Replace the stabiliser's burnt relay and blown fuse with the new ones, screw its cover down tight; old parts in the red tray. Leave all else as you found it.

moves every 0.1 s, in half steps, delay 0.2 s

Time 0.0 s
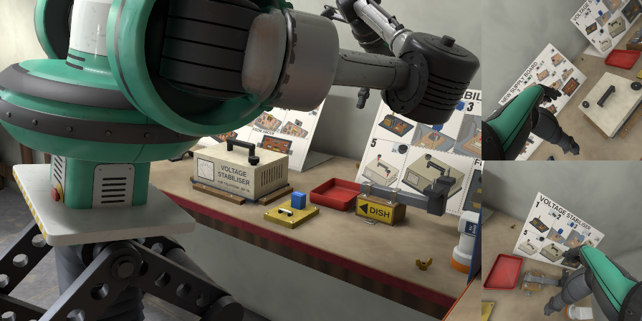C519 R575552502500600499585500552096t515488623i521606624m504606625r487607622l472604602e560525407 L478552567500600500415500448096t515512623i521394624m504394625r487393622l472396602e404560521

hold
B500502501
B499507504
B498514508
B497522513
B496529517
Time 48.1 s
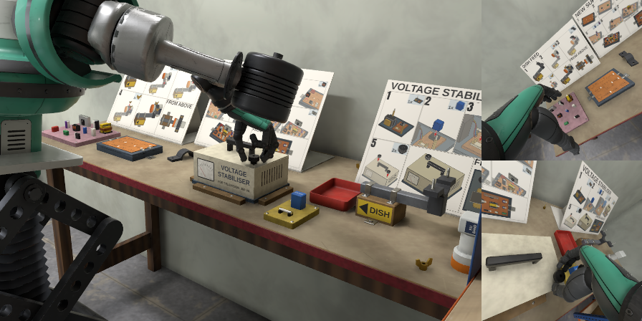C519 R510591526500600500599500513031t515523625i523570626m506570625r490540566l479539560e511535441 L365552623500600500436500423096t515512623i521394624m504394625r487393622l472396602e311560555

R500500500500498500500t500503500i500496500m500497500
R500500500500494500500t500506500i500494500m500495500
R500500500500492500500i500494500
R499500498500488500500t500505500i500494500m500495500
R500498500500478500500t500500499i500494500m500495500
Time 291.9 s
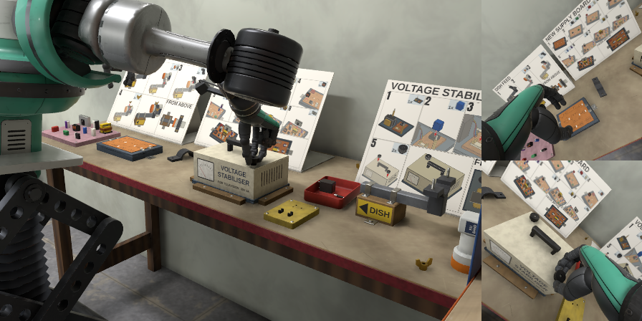C519 R509592526498600500562501579018t515529624i524561626m506563625r490542556l478542551e509526424 L415559602500600500437500423043t515482624i524424626m506424625r490460566l478461560e314516581

R499498496499580498500e506534574
R499496496497550500500
hold
R498496497
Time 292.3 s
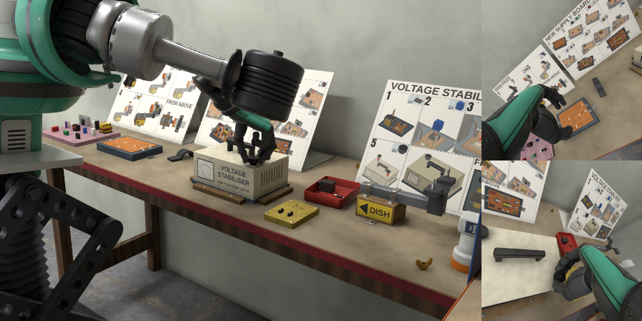C519 R510592526499600501598501521018t516529624i524561625m506562625r490543556l478542551e511534439 L415559602500600500437500423043t515482624i524424626m506424625r490460566l478461560e314516581

R498496497499500498500
hold
R499498498500500500500
Rt499512497i498490497m500493498
R499498498
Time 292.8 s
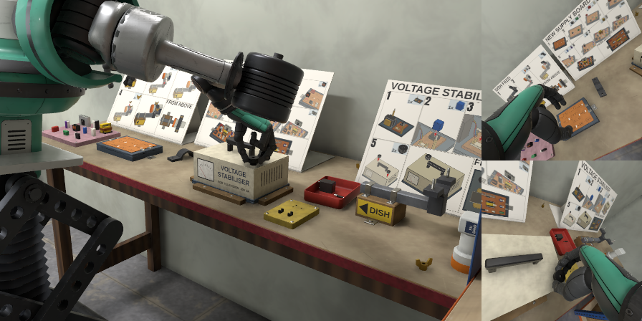C519 R510592526499600501599501512018t516529624i524561625m506562625r490543556l478542551e511535442 L415559602500600500437500423043t515482624i524424626m506424625r490460566l478461560e314516581

hold
hold
R499498498500500500500
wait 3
R498498497499496498500t500508498i499494498m500496498
R498496497497490500500t500501500i500499500m500499500
R498496497497472500500t500499500i500501500m500501500
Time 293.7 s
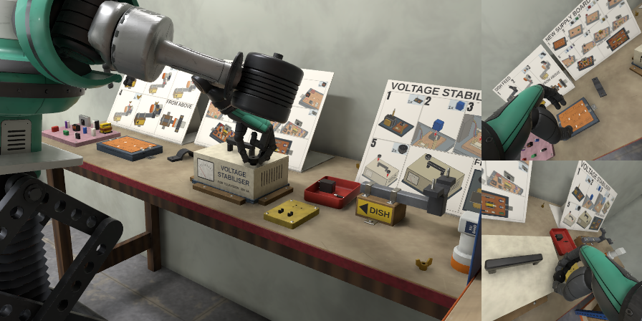C519 R510592526499600501599501511018t515528624i523560625m506562625r490543556l478542551e511535442 L415559602500600500437500423043t515482624i524424626m506424625r490460566l478461560e314516581

R498498497499450498500t499498500i500501500m500501500
R499498498500420497500t499498500i500501500m500502500
R497498500499396498500t500497500i500501500m500503500
R497500500500388500500t500496500i499507499m500507500r500498502l500499502
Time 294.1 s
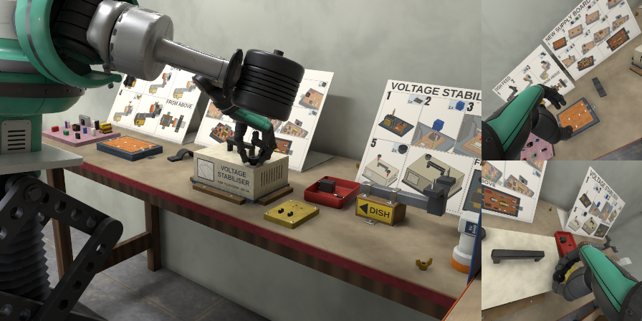C519 R510592526499600500596501529022t516527624i524563626m506563626r490543556l478542551e511533437 L415559602500600500437500423043t515482624i524424626m506424625r490460566l478461560e314516581

R499500498500390500500t500497500i499508499r500499504l501498503
R500500497502400499500t500499500m500503499r500498507l501498505
R502498499502410499500i500501500l500499503
R502498499503416500500t500501500r500500504
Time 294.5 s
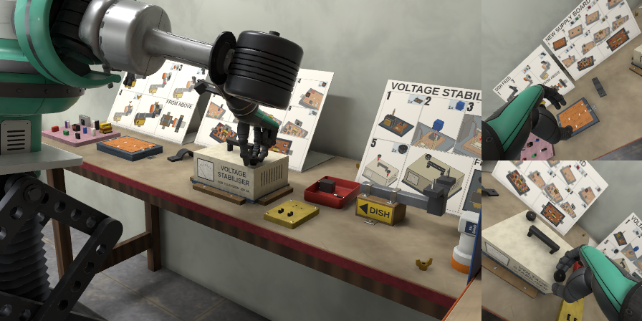C519 R509592525499600499552502586031t515523624i523569625m506570626r490542558l478541553e508525423 L415559602500600500437500423043t515482624i524424626m506424625r490460566l478461560e314516581

R503498500503418500500r500500502l500500502
R501500502503418500500r500500502
R501500502500416500500e514508537
R500498500500404500500r500500502l500500502
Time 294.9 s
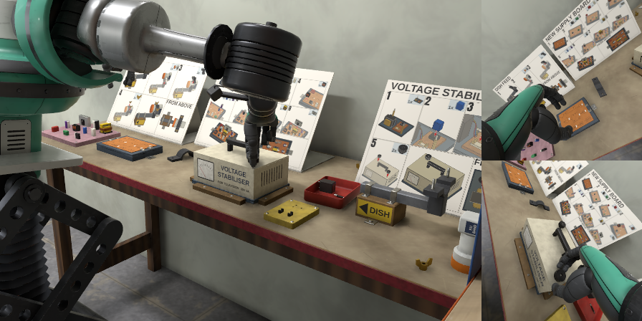C519 R510592525500600500494500600032t515523624i523570625m506570625r490541563l478540556e508523421 L415559602500600500437500423043t515482624i524424626m506424625r490460566l478461560e314516581

R500496500500390500500r500499501
R498498501501382502500r500499501
R498500501500382500500
R498500501500382500500e509518609
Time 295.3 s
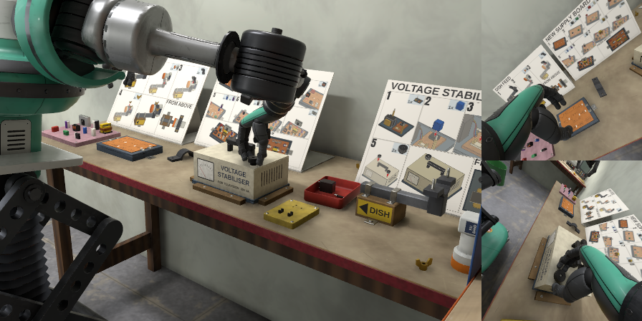C519 R510592525500600500433500574031t515524624i523570625m506570625r490541566l478539559e511526431 L415559602500600500437500423043t515482624i524424626m506424625r490460566l478461560e314516581

R498500501497382500500
R500498500499382498500
R500500500498386497500e492498592
R500500500498406497500
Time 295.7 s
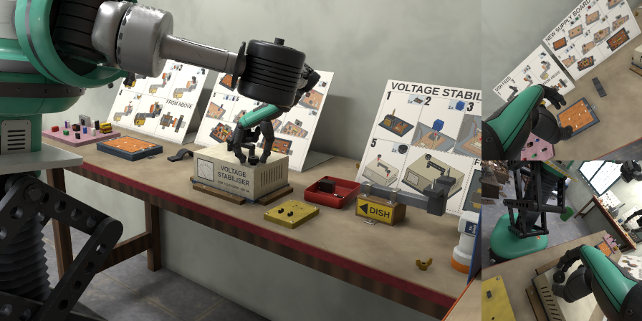C519 R510591526499600502400499501031t515524624i523570625m506570625r490540566l478539559e513530451 L415559602500600500437500423043t515482624i524424626m506424625r490460566l478461560e314516581

R500498500498430497500
R500500497498460497500
hold
hold
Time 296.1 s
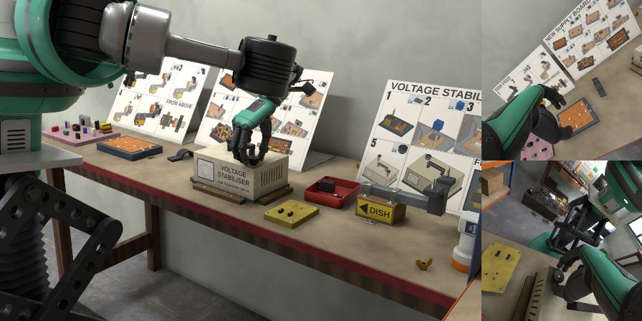C519 R509592526499600501421500439031t515524624i523570625m506570625r490540566l478539559e511530465 L415559602500600500437500423043t515482624i524424626m506424625r490460566l478461560e314516581

hold
R500500500500502500500t500505500i501496500m500496500
R500500500500506500500
R500500500500508500500i500496500m500496500
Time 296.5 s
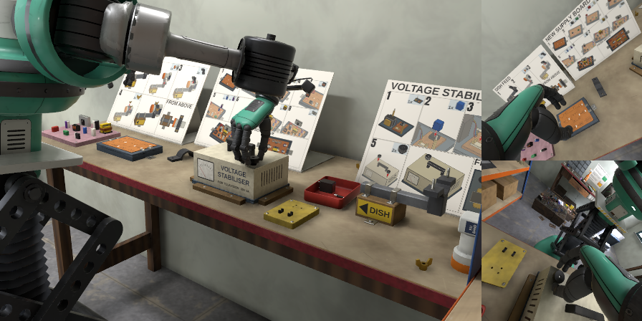C519 R510591526500600501425500434031t515524624i523570625m506570625r490540566l478539559e511530466 L415559602500600500437500423043t515482624i524424626m506424625r490460566l478461560e314516581

R500500500500512500500t500499500i500495500m500496500
R500500500500522500500i500495500m500496500
R499500498500538500500t500499500i500495500m500496500
R500500497500570500500i500499500m500496500e509500454
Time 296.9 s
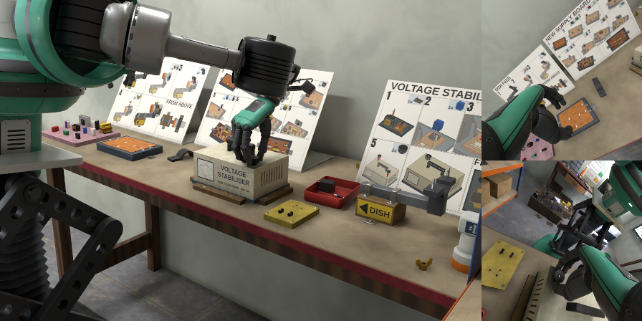C519 R510592526500600501421500439023t515526625i524564625m506564625r490540566l478540559e511530466 L415559602500600500437500423043t515482624i524424626m506424625r490460566l478461560e314516580

R502500499501598502500i500501500m500496500
R502500499501614502500t500503500i500499500m501500500
R502500499501618502500t501512498i499494499m500496498r500500499l501500499e501492398
R502498499501620502500t502521494i498489497m499491496r500500497l501500498
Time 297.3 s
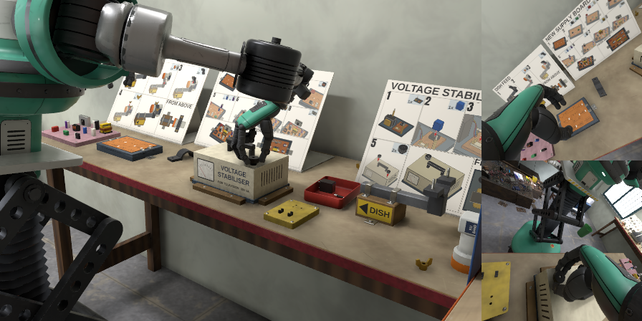C519 R510592526500600500401500488022t515525625i524563625m506562626r490540566l478540559e513531457 L415559602500600500437500423043t515482624i524424626m506424625r490460566l478461560e314516581

R500498500501620502500t503526491i498487495m499486494
R500500500501618502500t503524491r500500497l501500497
R502498499500616500500t503524491i498486495m499484493r500500497
R502498499502604499500i497487496m499484493l500500498
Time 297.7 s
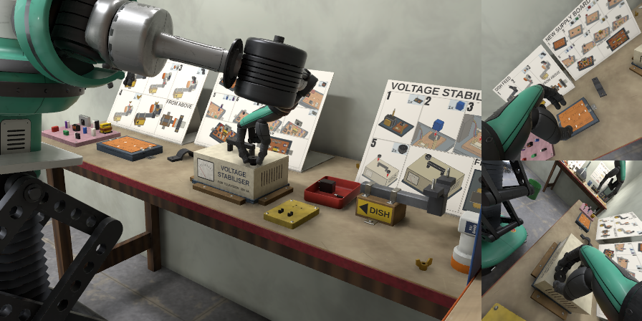C519 R510592526500600499425500566017t515529624i524560625m506563626r490540563l479540557e512528436 L415559602500600500437500423043t515482624i524424626m506424625r490460566l478461560e314516580

R502498499502590499500r500500497l500500498
R502498499502580499500t502523492l500500498
R502498499502578499500
R500498497502580499500i497486495r500501497l500501498
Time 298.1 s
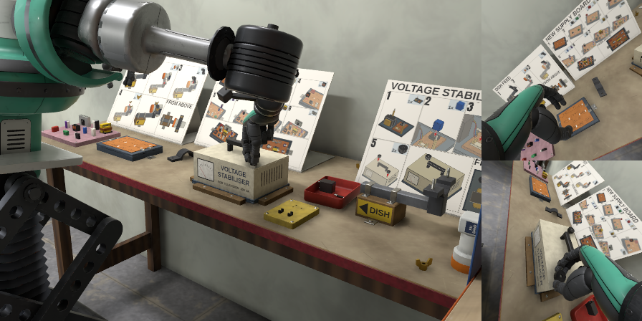C519 R509592526499600499485501599017t516530624i524560626m506563626r490540560l479540554e509524423 L415559602500600500437500423043t515482624i524424626m506424625r490460566l478461560e314516581

R500498497500582500500
R502498499500590500500
R502498499500602500500e513526542
R500498497500612500500r499501499l500501499
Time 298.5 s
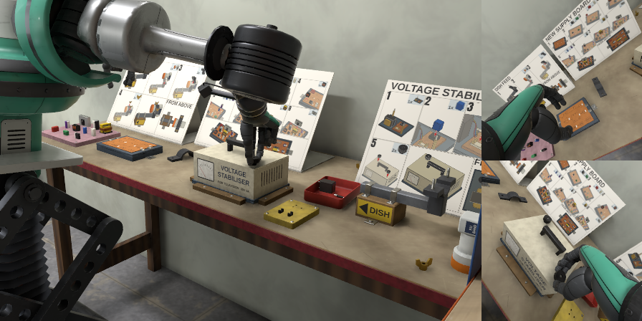C519 R509592526499600500540501592017t515530624i524560626m506563626r490541557l479541552e508523421 L415559602500600500437500423043t515482624i524424626m506424625r490460566l478461560e314516581

R500496497499616498500
R500496497499600498500
R498496497497576500500t501524492r500502499
R498496497497546500500
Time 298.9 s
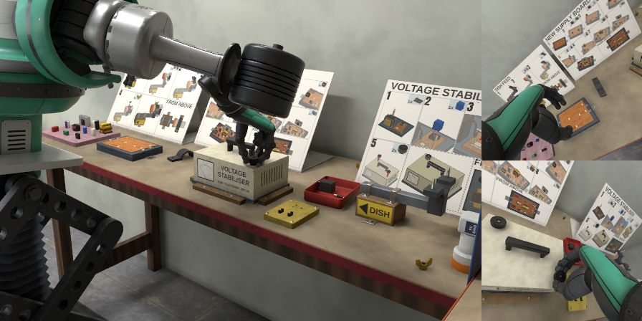C519 R510592526499600501592501538017t516529624i524560626m506562626r490541556l478542551e510531432 L415559602500600500437500423043t515482624i524424626m506424625r490460566l478461560e314516581

Rt500521493i498487495m499486494
Rt500524491i498486494m499485493
hold
R499498498500500500500i497487495m500485493
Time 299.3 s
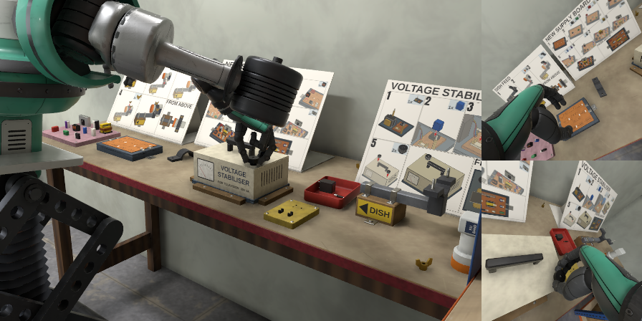C519 R510592526499600501599501511017t516529624i525560626m505562626r490543556l478542551e511536441 L415559602500600500437500423043t515482624i524424626m506424625r490460566l478461560e314516581

hold
hold
hold
R499498498500500500500
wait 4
R499498498499494498500t500513497i498493498m500492497
R498496497497488500500t500501500i500499500m500499500
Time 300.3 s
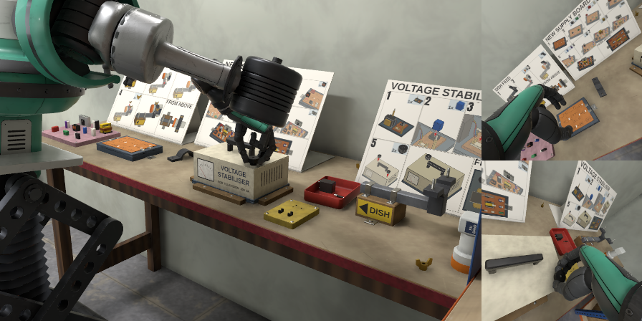C519 R510592526499600501599501511017t515529624i524560625m506562626r490543556l478542551e511537442 L415559602500600500437500423043t515482624i524424626m506424625r490460566l478461560e314516581

R498496497497472500500t500499500i500501500m500501500
R499496498500450500500t500499500i500501500m500502500
R499498498500420500500t499498499i500501499m500502499
R499498498500396500500i500502499m500502499
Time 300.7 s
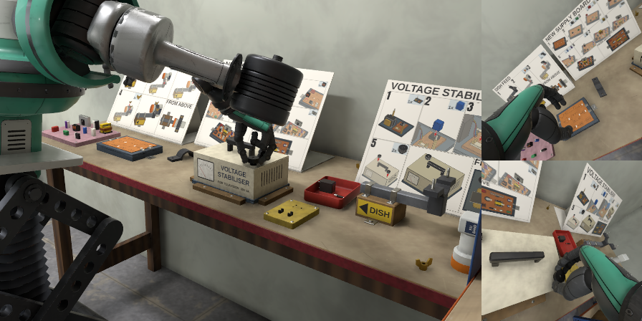C519 R510592526499600500597501524021t516527625i525562626m506564626r490543556l478542551e511536440 L415559602500600500437500423043t515482624i524424626m506424625r490460566l478461560e314516581

R499500498502388499500t499495500i500508500m500506500r500499502l500499501
R499500498502388499500t500497500i499509499r500498506l501498505
R499500498502398499500i499506500r500499504l500499504
R500498500502410499500i499501500r500497504l500499503
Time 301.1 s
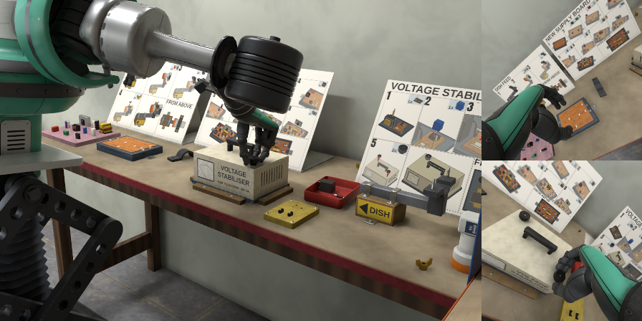C519 R509592526499600499560501580029t515524624i524568626m506568625r490542557l478541552e509528425 L415559602500600500437500423043t515482624i524424626m506424625r490460566l478461560e314516581

R502498499503416500500r500498504l500500502
R503498500503418500500
R503498500503418500500l501500502
R501498502502416499500r500500502e513508535
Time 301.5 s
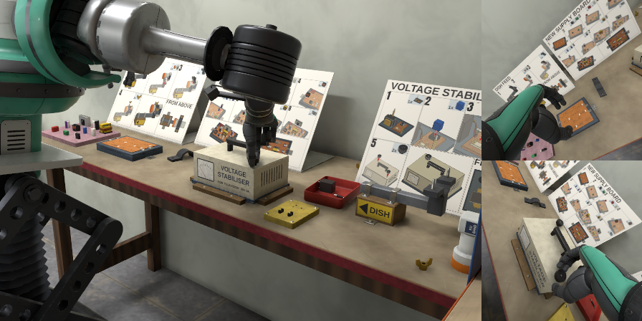C519 R509592525499600499501501600032t516523624i523571625m506570626r490539563l478540556e508523420 L415559602500600500437500423043t515482624i524424626m506424625r490460566l478461560e314516581

R501496502502404499500l500500502
R498498501501390502500r500501501l500500502
R498498501501384502500r500501501
R498498501500382500500
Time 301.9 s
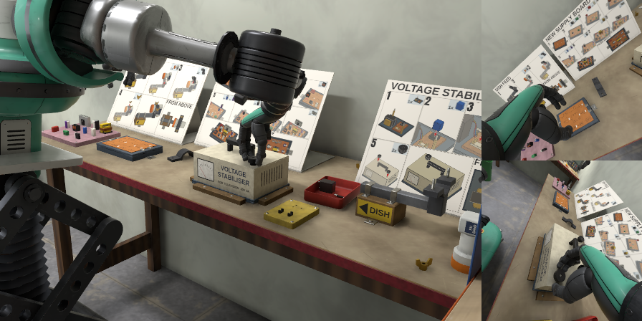C519 R510592526501600500441500581032t515523624i523570625m506570626r490539565l478540558e510525427 L415559602500600500437500423043t515482624i524424626m506424625r490460566l478461560e314516581

R500500500499382498500e509518609
R500500500499382498500
R500498500499382498500
R500500500499386498500e493498593
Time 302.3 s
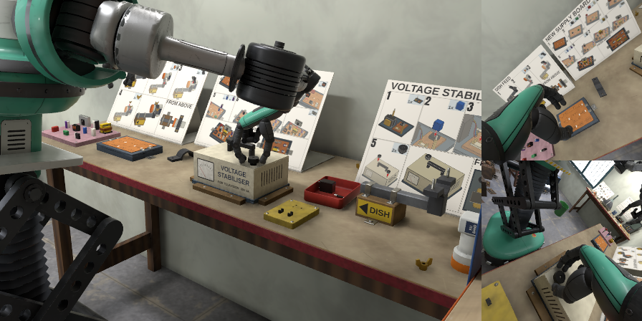C519 R510592526499600501401499511032t516523624i523570625m506570626r490540566l478540559e513531446 L415559602500600500437500423043t515482624i524424626m506424625r490460566l478461560e314516581

R500500500498406497500
R502498499498430497500
R502500499498462497500
R502500499499486498500
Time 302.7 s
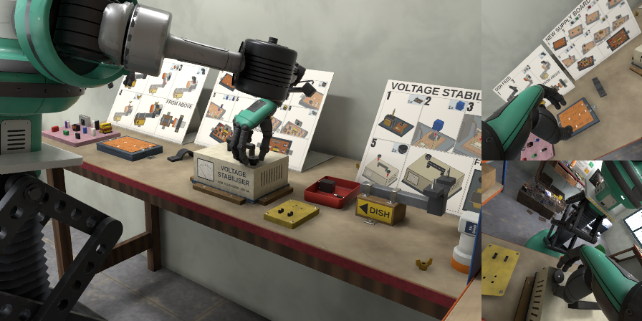C519 R509592526499600501418500443032t516523624i523570625m506570626r490540566l478540559e512531463 L415559602500600500437500423043t515482624i524424626m506424625r490460566l478461560e314516581

hold
hold
R500500500499502498500t499501500i500497500m501496499
R500500500499504498500t499504500i500495500m501494499
R500500500500508500500
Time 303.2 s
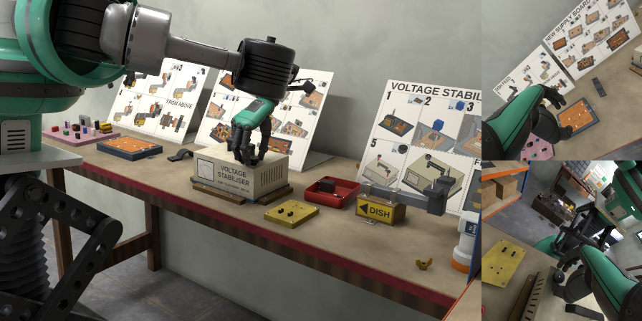C519 R510592526499600501425500434032t516523624i523570625m506570626r490540566l478540559e511531466 L415559602500600500437500423043t515482624i524424626m506424625r490460566l478461560e314516581

R500500500500512500500i500495500m500495500
R500500500500522500500t500498500i500495500m500496500
R499500498500538500500i500495500m500496500
R499500498500570500500i500495500m499500500
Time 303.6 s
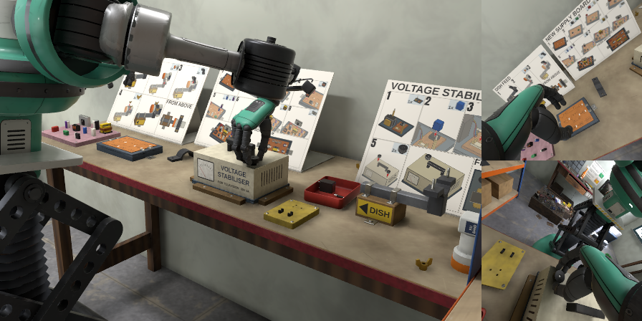C519 R510592526500600500422500438024t514526624i523565625m507564625r490540566l478540559e511531466 L415559602500600500437500423043t515482624i524424626m506424625r490460566l478461560e314516581

R500500500500598500500t501509499i500496499m499496499r500500499e510498431
R502500499501614502500t502518496i499493497m499493497r500500497l500500498
R502498499501618502500t503525492i498490495m500489495l501500497
R500498500501620502500i498489495r500500497
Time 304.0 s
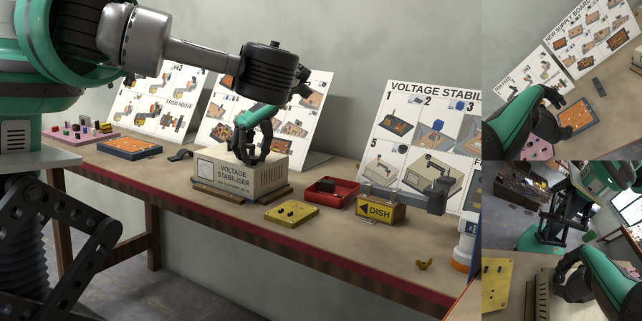C519 R509592526500600500402500478021t515525624i524560626m506562625r490540566l478540559e512532457 L415559602500600500437500423043t515482624i524424626m506424625r490460566l478461560e314516581

R500498500501620502500t503523492i498487495m500487494r500500497l501501498e491474394
R500498500503618500500i498487496r500500497l500500498
R502498499503616500500r500500497l500500498
R500498497503604500500r500500497l500500498
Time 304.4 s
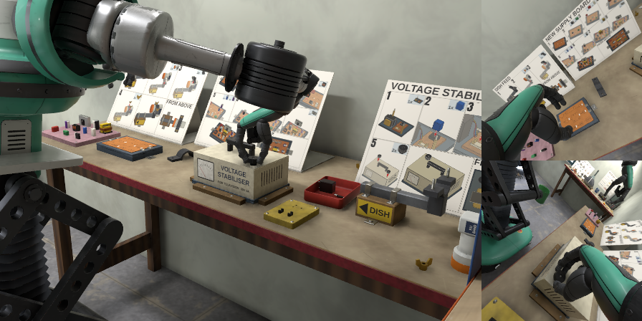C519 R510592526500600499418500558017t514529623i524560625m506562625r490540562l479540556e512529437 L415559602500600500437500423043t515482624i524424626m506424625r490460566l478461560e314516581

R500498497500592500500
R499498498500584500500t503522493m499486494r500501498l500501498
R499498498500580500500
R499498498502580499500
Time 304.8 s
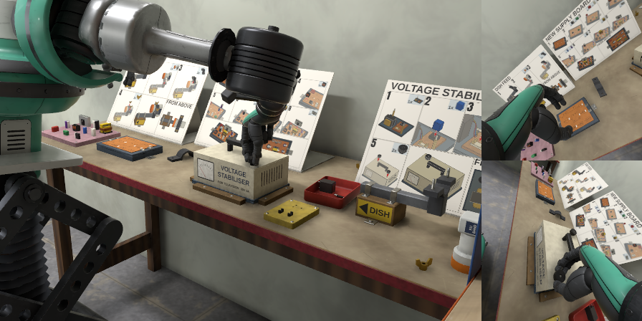C519 R510592526499600499479501598017t514529623i524560625m507562625r490540559l479540554e509524423 L415559602500600500437500423043t515482624i524424626m506424625r490460566l478461560e314516581

R499498498502582499500r499501499l500501498
R499498498500592500500
R500498500500602500500
R500498500500612500500t504522493r500501499
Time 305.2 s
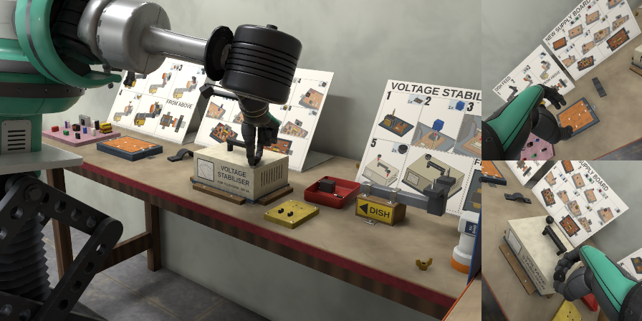C519 R510592526499600500534500594017t514529624i524560625m506562625r490541557l478541552e508524421 L415559602500600500437500423043t515482624i524424626m506424625r490460566l478461560e314516581

R500496500500614500500e514550586
R499496498499598498500
R499496498498574497500
R499496496497544500500t507523492i497489496m499484493r500501499
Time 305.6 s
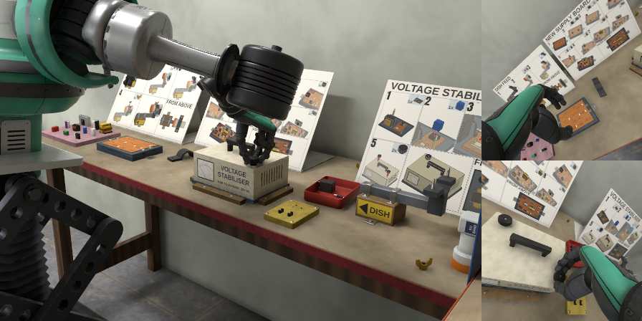C519 R510592526498600501589501545017t513529624i524560625m507563625r490542556l478542551e510532432 L415559602500600500437500423043t515482624i524424626m506424625r490460566l478461560e314516581

hold
R499498498500498500500
hold
hold
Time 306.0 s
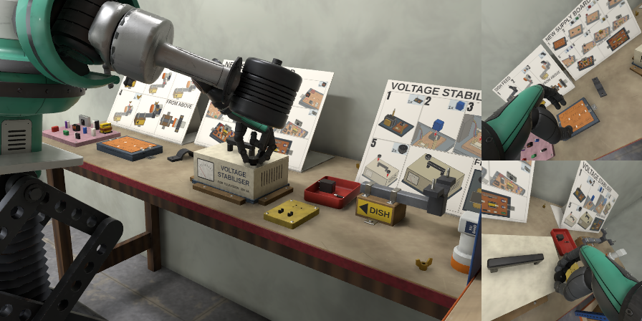C519 R510592526499600501599501512017t512529624i524559625m507563626r490543556l478542551e510537441 L415559602500600500437500423043t515482624i524424626m506424625r490460566l478461560e314516581

hold
Rt508523492m498483492
Rt507519494i498492497m498486494
Rt503507498i499497499m499495498
Rt499500500i500501500m501500500
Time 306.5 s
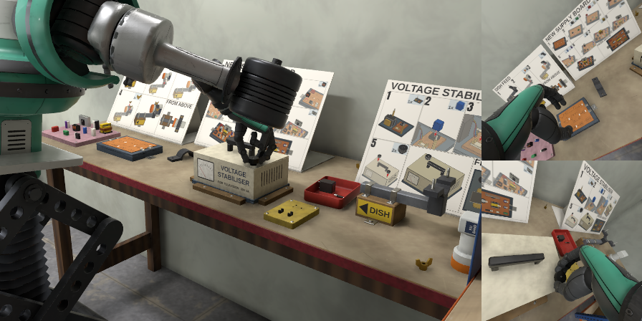C519 R510592527499600501599501515017t513529624i524559625m507563626r490543555l478542550e510537441 L415559602500600500437500423043t515482624i524424626m506424625r490460566l478461560e314516581

Rt499499500i500501500m501501500
Rt500498500i500502500m501502500
Rt501498500i500502500m500502500
Rt501495500i500506500m500505500r500499501l500500501
Rt501491500i500514499m499509499r500498504l500498504
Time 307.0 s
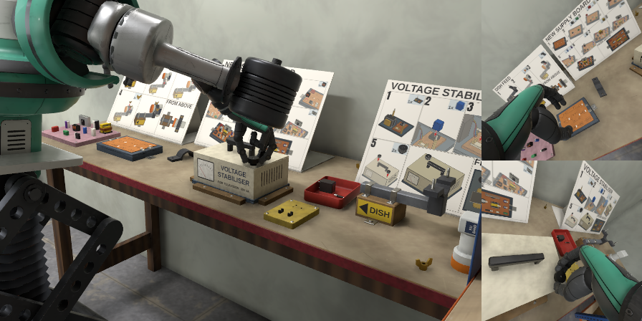C519 R510592526499600501599501515021t512527624i524561626m507566626r490543555l478542550e510537441 L415559602500600500437500423043t515482624i524424626m506424625r490460566l478461560e314516581

Rt501486500i499519499m499513499r500497505l501497504
Rt501483500i499519500m499516499r500499506l500499504
Rt501482501i500517501m500517500l500500502
Rt501486500i500513500m500514500r500500502l500500502
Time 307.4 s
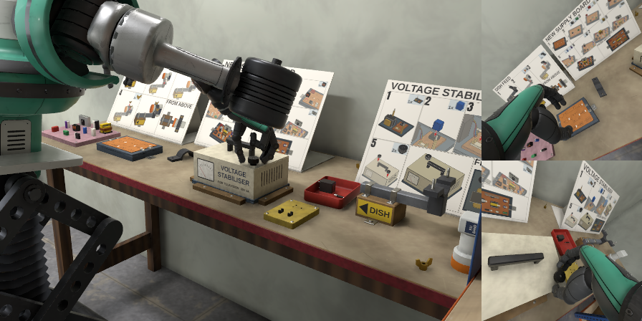C519 R510592526499600501599501515041t514518624i524574625m507575625r490541559l478540554e510537441 L415559602500600500437500423043t515482624i524424626m506424625r490460566l478461560e314516581

Rt501492500i500508500m500509500r500500502
Rr500500502l501500502
Rr500500502
Rr500500502l500500502
